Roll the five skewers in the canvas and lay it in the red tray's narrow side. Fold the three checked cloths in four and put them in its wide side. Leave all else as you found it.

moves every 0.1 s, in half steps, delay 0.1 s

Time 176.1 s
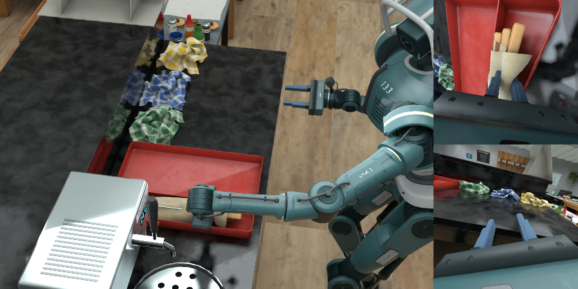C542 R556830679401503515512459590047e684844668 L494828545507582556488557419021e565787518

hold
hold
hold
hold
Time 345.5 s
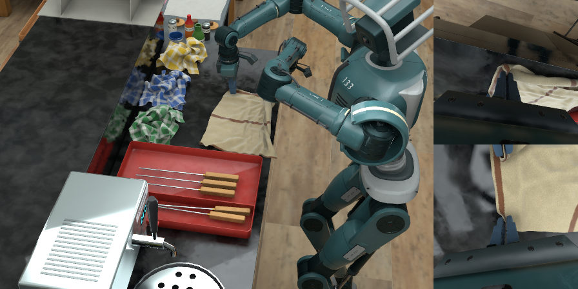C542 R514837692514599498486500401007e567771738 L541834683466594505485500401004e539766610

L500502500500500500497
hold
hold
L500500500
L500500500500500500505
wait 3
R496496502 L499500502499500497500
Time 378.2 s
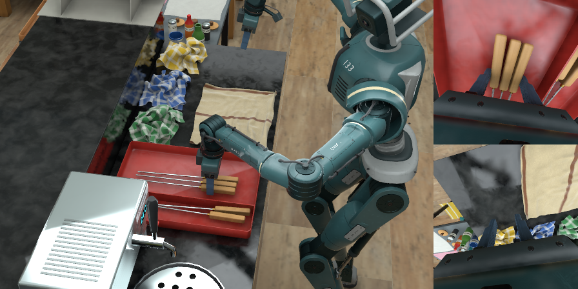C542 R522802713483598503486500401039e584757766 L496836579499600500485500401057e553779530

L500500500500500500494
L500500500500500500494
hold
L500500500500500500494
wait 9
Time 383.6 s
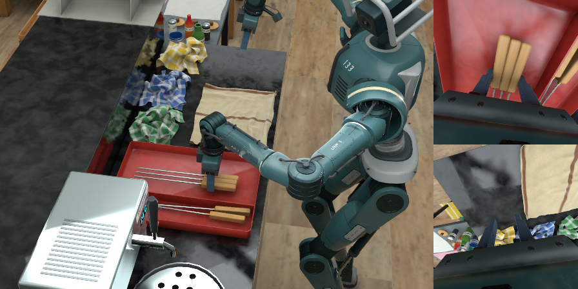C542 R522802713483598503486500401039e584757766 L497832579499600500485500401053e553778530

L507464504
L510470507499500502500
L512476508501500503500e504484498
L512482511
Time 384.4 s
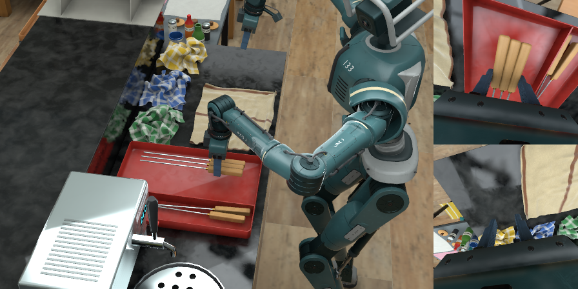C542 R522802713483598503486500401039e584757766 L501822584498600500485500401053e554774530

L541494550
L545496555
L546496560
L548496564
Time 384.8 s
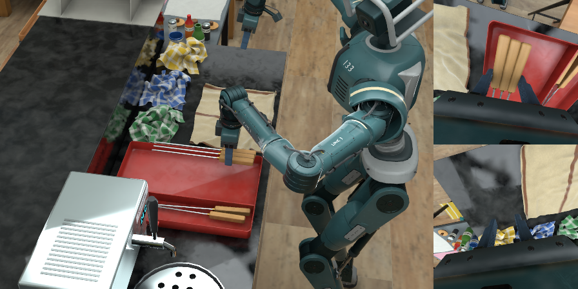C542 R522802713483598503486500401039e584757766 L510821595498600500485500401053e551774532

L547496566
L543498565e470492537
L537498564e469486542
L532500560e470492545
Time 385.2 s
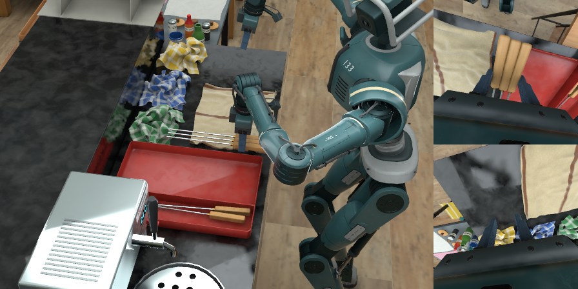C542 R522802713483598503486500401039e584757766 L520820609498600500485500401053e545773539

L527502560
L523504562
L521506565
L522510568
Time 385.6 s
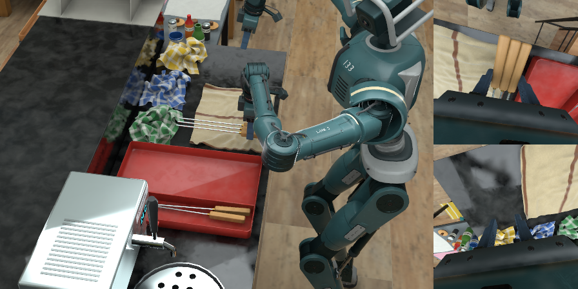C542 R522802713483598503486500401039e584756766 L526820623498600500485500401053e538772549

L520514567
L519514564500500500500
L517516560
L516516552e487498551
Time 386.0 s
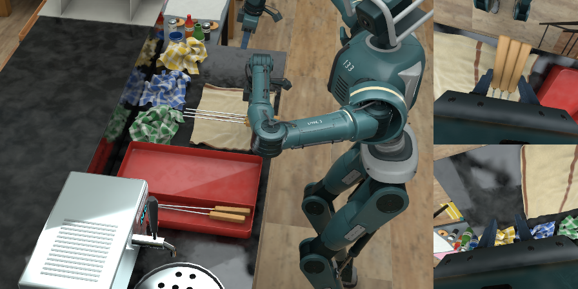C542 R522802713483598503486500401039e584756766 L530823638498600500485500401053e532773563

L510516538
L506516526
L504516515
L503514507
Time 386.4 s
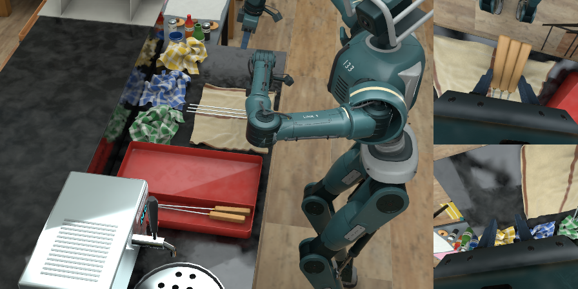C542 R522802713483598503486500401039e584757766 L532827647498600500486500401053e530774572

L501514503
L501516503
L501516503
L501516503
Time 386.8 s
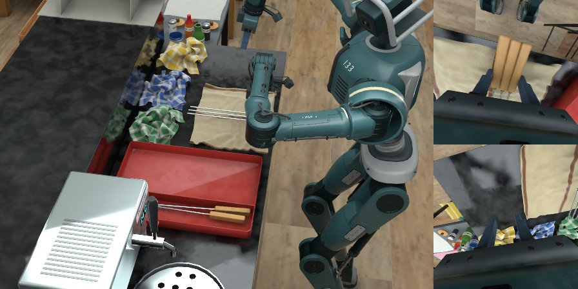C542 R522802713483598503486500401039e584757766 L532831648498600500485500401053e529776574

L499516502
L500516500
hold
L500502500
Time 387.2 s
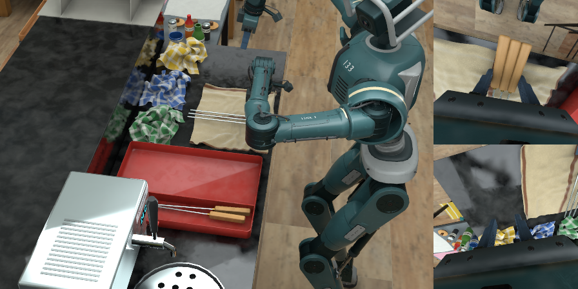C542 R522802713483598503486500401039e584757766 L532834649498600500485500401053e529778574

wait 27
L500500500
L500502500
hold
L502502501499500497500
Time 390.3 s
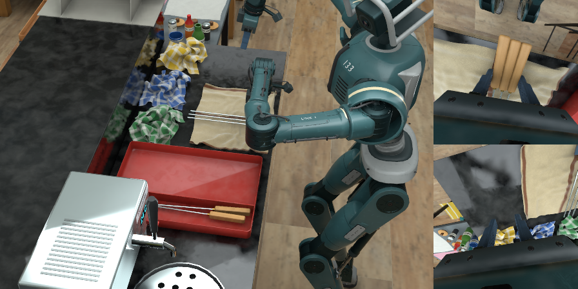C542 R522802713483598503486500401039e584757766 L532835649498600500485500401053e529778574

hold
L500500500500500500500
hold
hold
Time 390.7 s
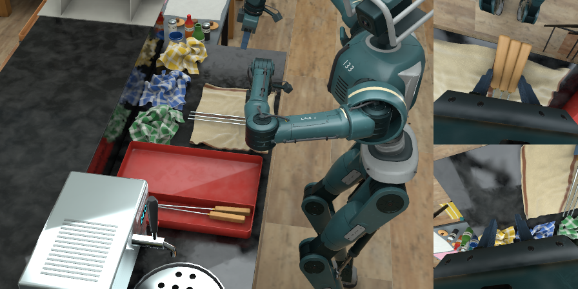C542 R522802713483598503486500401039e584757766 L532836649499600500485500401053e529778574

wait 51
L500500500500500500510
L500500500500500500509
hold
hold
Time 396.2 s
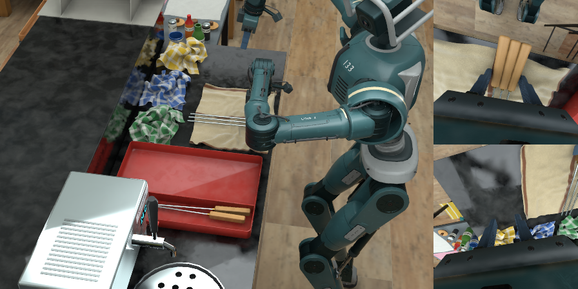C542 R522802713483598503486500401039e584757766 L532836649499600500485500401063e529778574

hold
hold
L500482500
L500466500
L501462498
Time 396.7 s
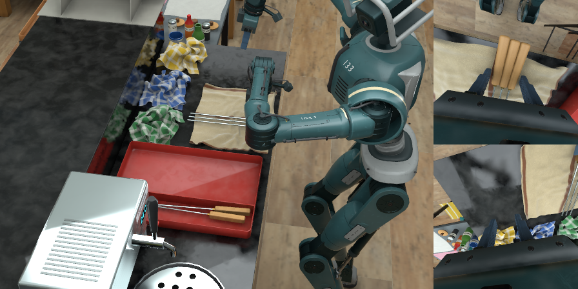C542 R522802713483598503486500401039e584757766 L532833649499600500485500401062e529778574

L499466497
L499470497499500497500
L498474496
L497482491
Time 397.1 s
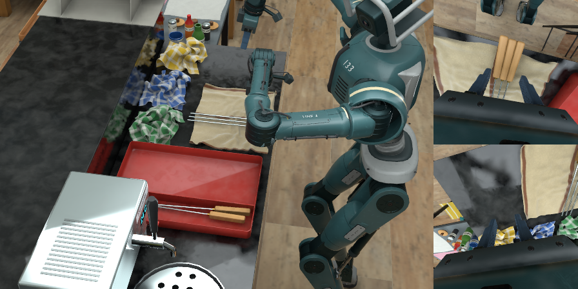C542 R522802713483598503486500401039e584757766 L532826648500600500485500401062e529774574

L494486481500500500496
L489486466
L485486454500500500497
L484488441
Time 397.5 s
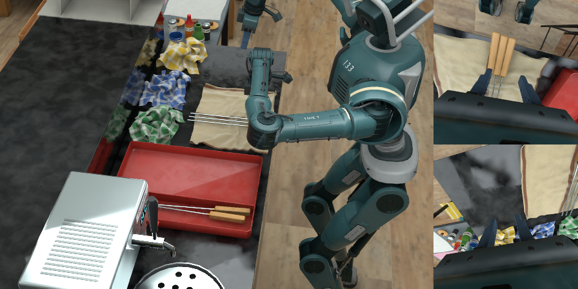C542 R522802713483598503486500401039e584757766 L531822643500600500485500401056e530773569

L481488429500500500497e523490434
L479490420
L476490414500500500496
L475492408
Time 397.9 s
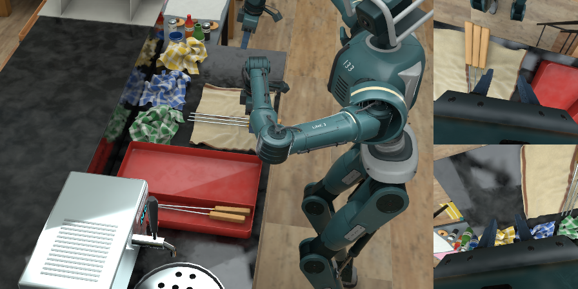C542 R522802713483598503486500401039e584757766 L527820626500600501485500401049e536771554

L475492405
L475492405
L475494405498500499494
L475496408
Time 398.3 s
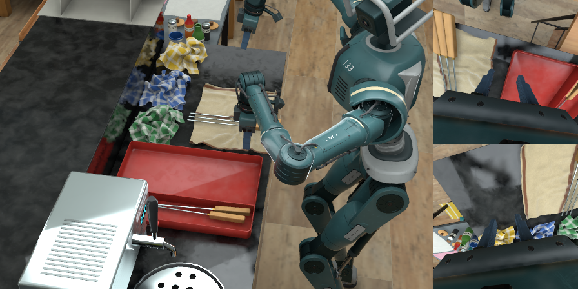C542 R522802713483598503486500401039e584757766 L521818605500600501485500401045e547773537

L475496413
L479496420
L483498426500500500497e546496464
L485500434
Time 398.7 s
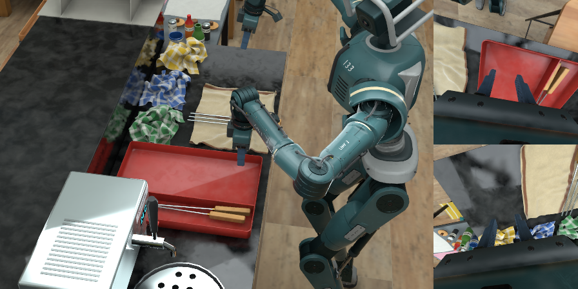C542 R522802713483598503486500401039e584757766 L517817586500600500485500401040e558774526

L486502439
L484506441
L486510442
L487512445
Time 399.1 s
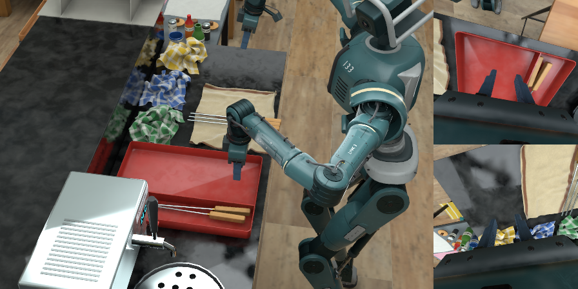C542 R522802713483598503486500401039e584757766 L514818574500600500485500401040e566774521

L485512447499500502497
L485514447
L487518448
L489520449
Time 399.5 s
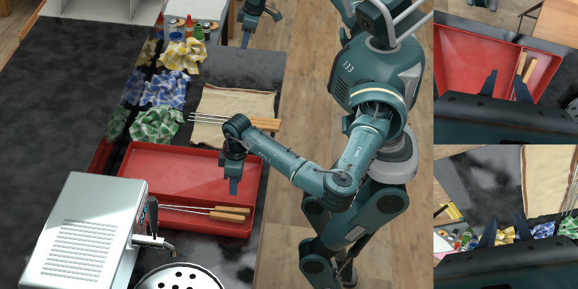C542 R522802713483598503486500401039e584757766 L511821560500600500485500401037e572776518

L490522450
L491522453
L490522457
L494514474
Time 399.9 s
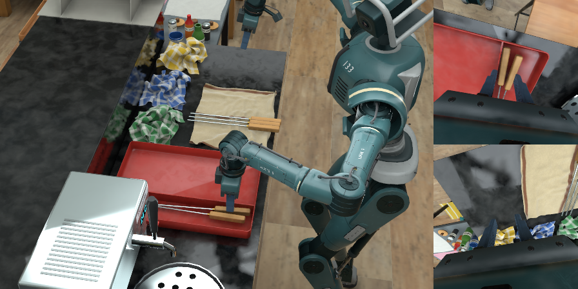C542 R522802713483598503486500401039e584757766 L509826549500600500485500401037e576777516

hold
hold
hold
hold
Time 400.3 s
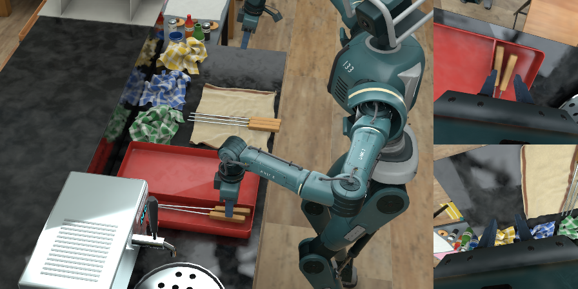C542 R522802713483598503486500401039e584757766 L509827547500600500485500401037e577777515

L500506500e500494500
L498514499
L499520497
L501522498
L501520498
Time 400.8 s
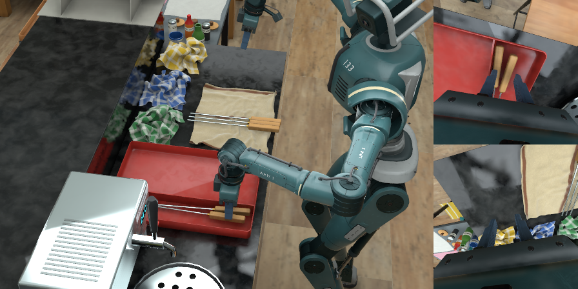C542 R522802713483598503486500401039e584757766 L509830547500600500485500401037e577777515

L500516500
L498512499
hold
hold
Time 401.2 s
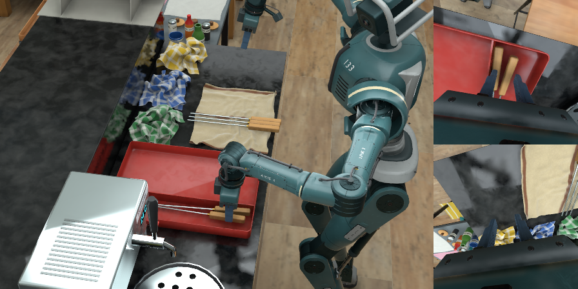C542 R523802714483598503486500401039e584756766 L509832547499600500485500401037e577777515

L494512498
L489512498
L488514497
L491514496
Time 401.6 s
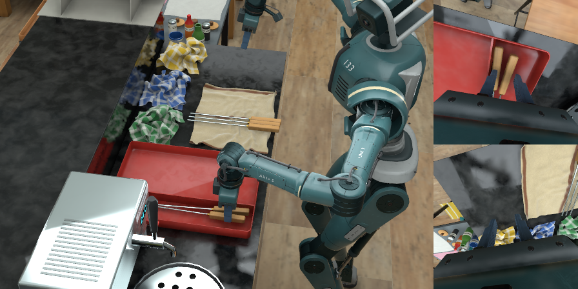C542 R523802714483598503486500401039e584757766 L508832547500600501485501401037e576777516

L489514495
L490514493
L496514492
L495514489
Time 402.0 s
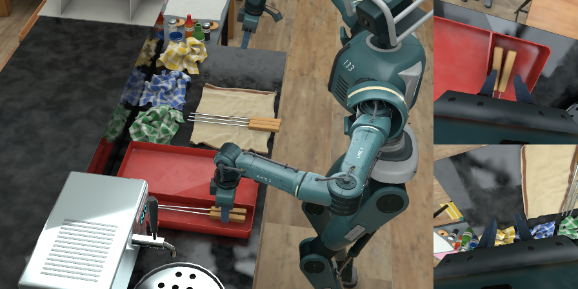C542 R523802714483598503486500401039e584757766 L506832546500600501485501401037e575777516

L495514487
L497514486
L498514484
L498514484
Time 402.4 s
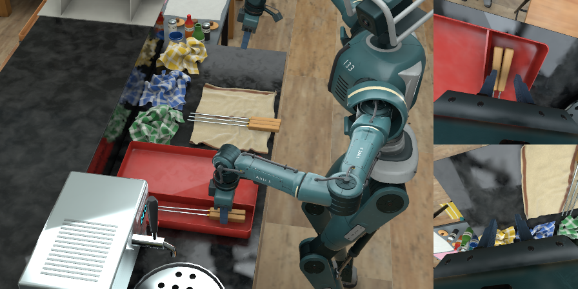C542 R523802714483598503486500401039e584757766 L506832545500600501485501401037e575777516

L500514490
hold
hold
L500504493
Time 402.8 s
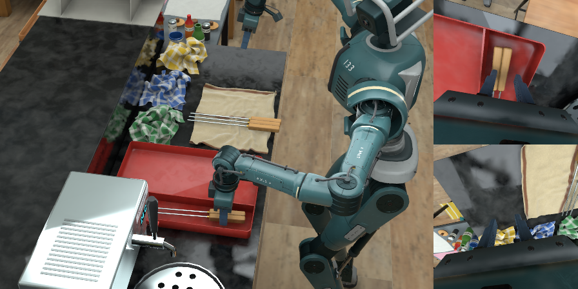C542 R523802714483598503486500401039e584757766 L505832544499600501485501401038e575777516

L501496496496498499504
L499490504
L499488509500500500505
L494492508
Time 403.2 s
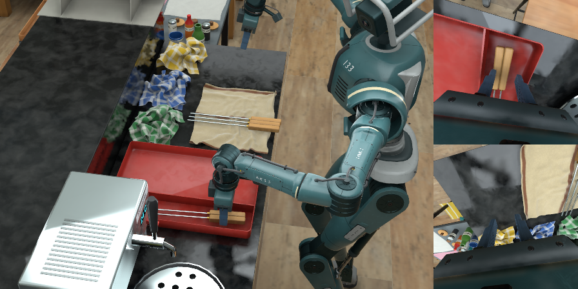C542 R522802713483598503486500401039e584757766 L505831544500600500486500401044e575777516

L489498509500500500503
L487500513
L485500514
L490500508
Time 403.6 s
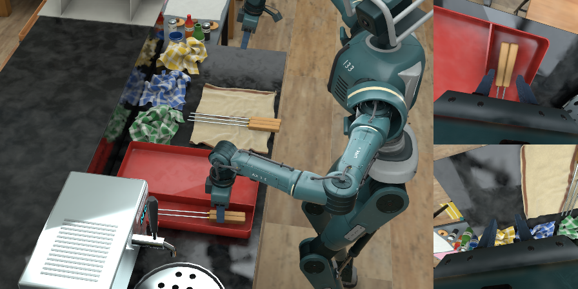C542 R522802713483598503486500401039e584756766 L503830546500600500486500401047e573777517

L496500502
hold
hold
L498506499
L498514499500496500500
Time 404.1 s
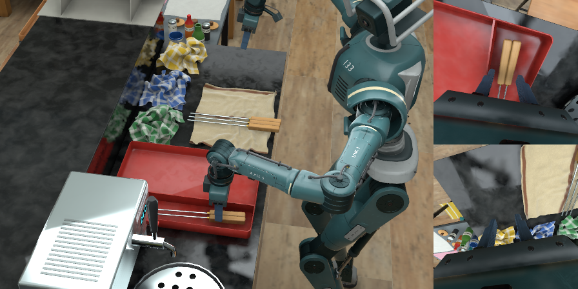C542 R522802713483598503486500401039e584757766 L502830547500600500486500401047e571777518

L498520499
L498522499500496500500
L498520499500494500500
L498516499
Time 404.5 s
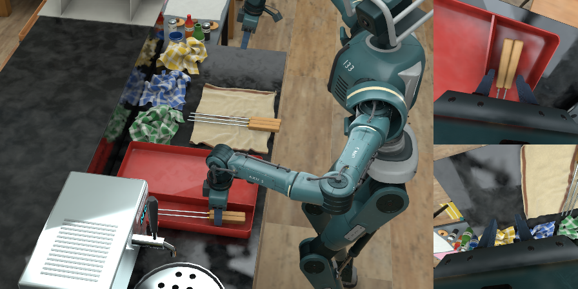C542 R522802713483598503486500401039e584757766 L502834547500600500489500401047e571778518

L500510500500498500500
hold
hold
hold
L500500500500500500495
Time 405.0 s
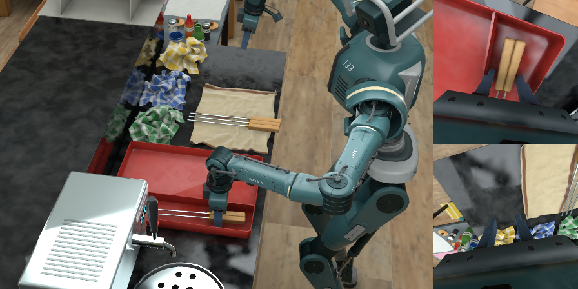C542 R522802713483598503486500401039e584757766 L502836547500600500491500400047e571779518

hold
L500500500500500500495
hold
L500500500500500500495
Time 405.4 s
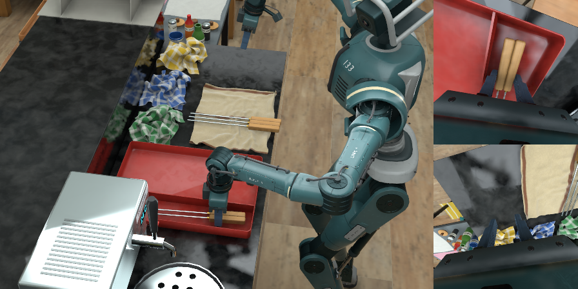C542 R522802713483598503486500401039e584757766 L502836547500600500491500400037e571779518

hold
L500500500500500500495
hold
L500500500500500500495
hold
hold
hold
L500500500500500500504
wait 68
L500484500
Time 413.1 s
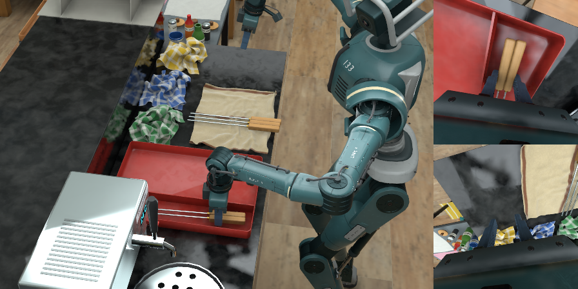C542 R522802713483598503486500401039e584757766 L502836547500600500491500400033e571779518

L502466501499500502500
L504460505499502502500
L504460505
L505464506
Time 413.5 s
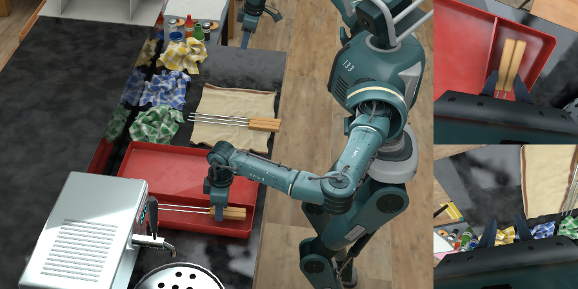C542 R522802713483598503486500401039e584757766 L502831547499600500490500400033e571778518

L504470508502500501500
L506476509501502503500
L508480510
L509484516
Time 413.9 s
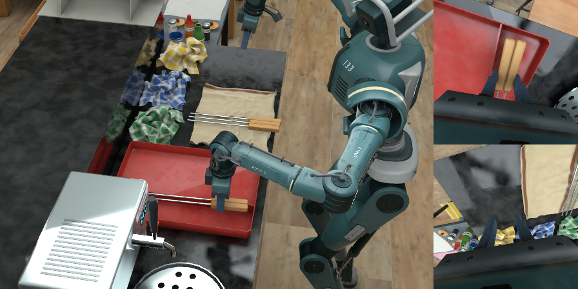C542 R522802713483598503486500401039e584757766 L503824548498600500490500401033e572777518

L510488524e499492502
L515490535500502500500e499492502
L520490545e495494504
L523492552
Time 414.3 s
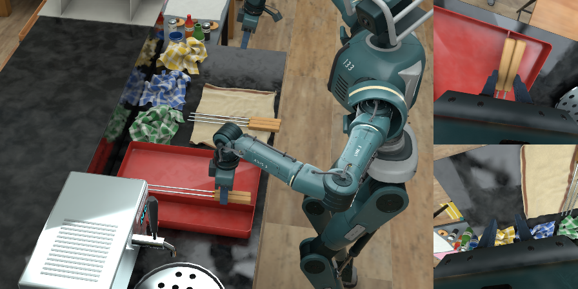C542 R522802713483598503486500401039e584756766 L505821554498600500488500401033e572775518

L524492560
R500500500 L527494567501502498500
L528494572
L529494578
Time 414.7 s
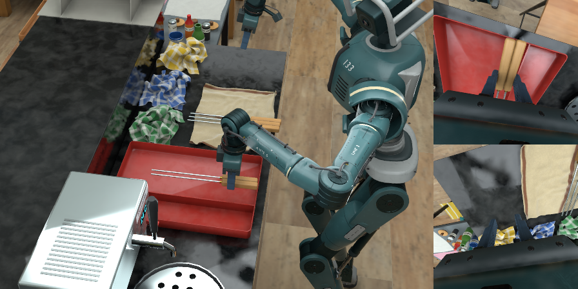C542 R522802713483598503486500401039e584756766 L511819567498600500488500401033e568775519

L530494581500502500500
L530494581e463488526
L528496580
L526496578
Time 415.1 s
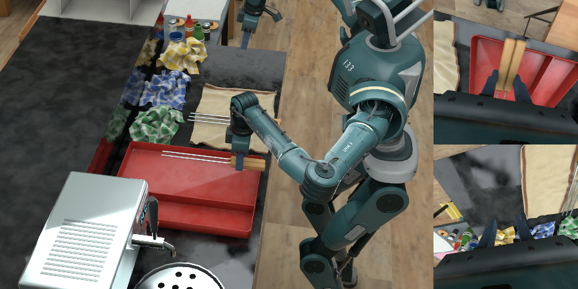C542 R522802713483599503486500401039e584757766 L517818585498600500487499401033e561774524

L528496577
L524498575500502500500
L522498571
L520500570
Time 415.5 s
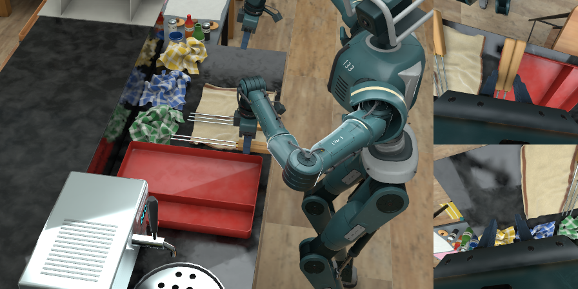C542 R522802713483598503486500401039e584757766 L522817602498600499486499401033e550772533

L519502568
L519504571e461494558
L520506574e462490563
L519508576e464494563
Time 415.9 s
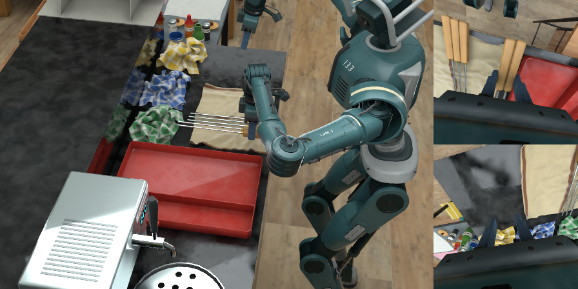C542 R522802713483598503486500401039e584757766 L526818618498600500486499401033e541772545

L519508576e467496570
L518510573
L515510566
L515512556
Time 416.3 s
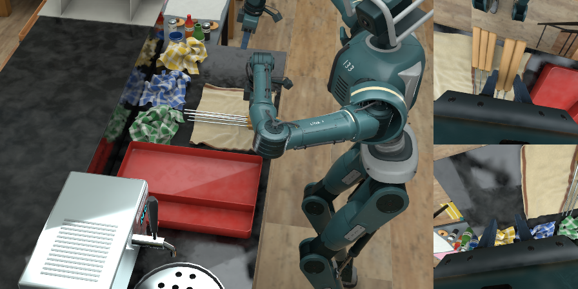C542 R522802713483598503486500401039e584757766 L530820635498600500486499401033e533771560

L512512549
L509512537
L505512525
L503512514
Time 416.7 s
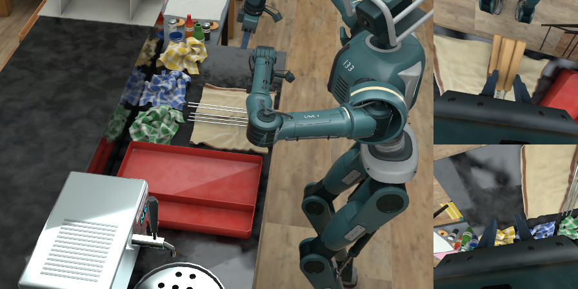C542 R522802713483598503486500401039e584757766 L532823646498600500486500401033e530772571

L503512507
L501512503
L501514503
L501514503
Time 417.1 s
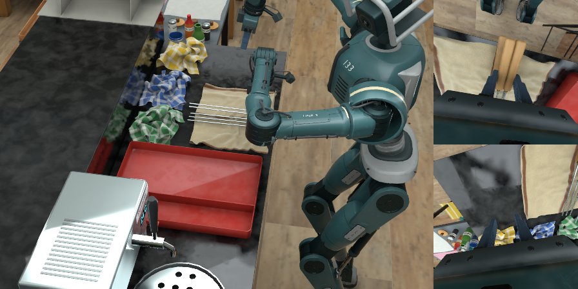C542 R522802713483598503486500401039e584757766 L533825648498600500486500401033e529773573

L501514503
L501514503
L501514503
L500510500
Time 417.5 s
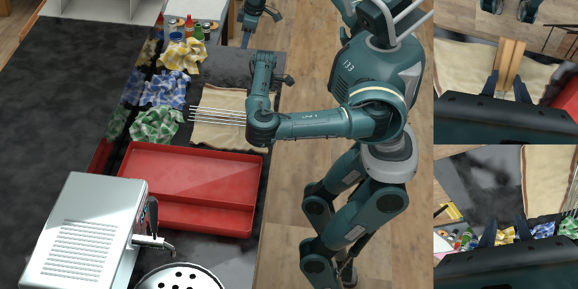C542 R522802713483598503486500401039e584757766 L533829649498600500486500401033e529775574

hold
hold
L500498500
hold
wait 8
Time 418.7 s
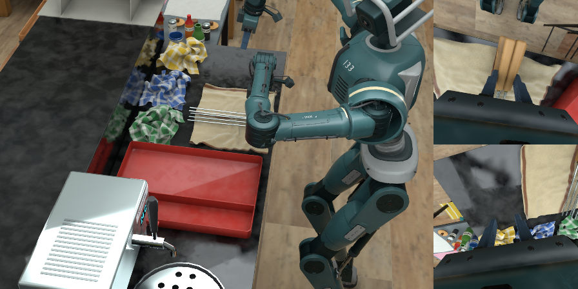C542 R522802713483598503486500401039e584757766 L533830649498600500486500401033e529776574

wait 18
L500504500
L500506500499500497500
L500504500
hold
hold
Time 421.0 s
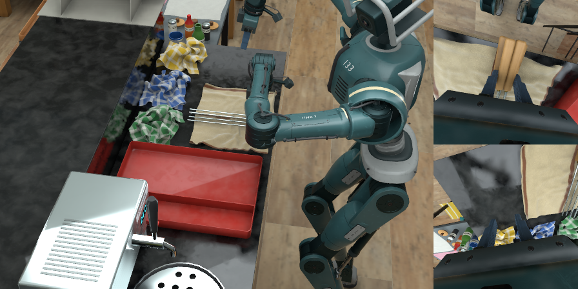C542 R522802713483598503486500401039e584757766 L533831649499600500486500401033e529776574

hold
L500502500
hold
L500502500
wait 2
